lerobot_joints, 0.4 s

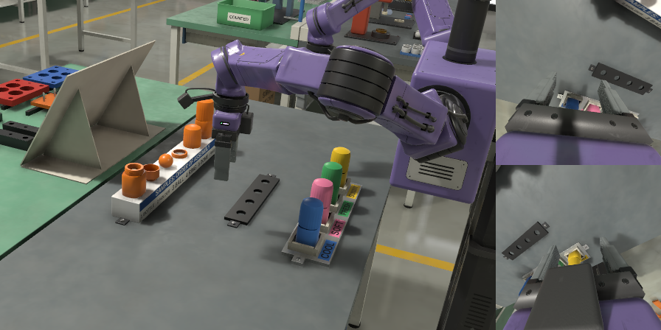R joints 152 41 40 127 -31 -79 105, 383 -166 191, 0 1 -100, -40 -91 -1, 80. L joints 146 57 36 116 -40 -91 -99, 446 279 171, 0 0 -100, 21 -98 0, 80. Torso joints 704. Base. Camera 70 1294 682, 28 -86 -42, -93 -35 9
{"right_j1.pos": 152.3, "right_j2.pos": 41.4, "right_j3.pos": 40.2, "right_j4.pos": 127.3, "right_j5.pos": -31.3, "right_j6.pos": -79.1, "right_j7.pos": 104.6, "right_grip.pos": 85, "left_j1.pos": 145.7, "left_j2.pos": 57.4, "left_j3.pos": 36.2, "left_j4.pos": 116.1, "left_j5.pos": -39.7, "left_j6.pos": -91.3, "left_j7.pos": -98.6, "left_grip.pos": 85, "t1.pos": 704.1, "forward.pos": 0.0, "left.pos": 0.0, "turn_left.pos": 0.0}

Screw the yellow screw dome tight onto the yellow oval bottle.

{"right_j1.pos": 149.9, "right_j2.pos": 41.7, "right_j3.pos": 37.9, "right_j4.pos": 126.3, "right_j5.pos": -35.5, "right_j6.pos": -76.9, "right_j7.pos": 102.8, "right_grip.pos": 85, "left_j1.pos": 145.7, "left_j2.pos": 57.3, "left_j3.pos": 36.2, "left_j4.pos": 116.1, "left_j5.pos": -39.7, "left_j6.pos": -91.3, "left_j7.pos": -98.6, "left_grip.pos": 85, "t1.pos": 704.1, "forward.pos": 0.0, "left.pos": 0.0, "turn_left.pos": 0.0}
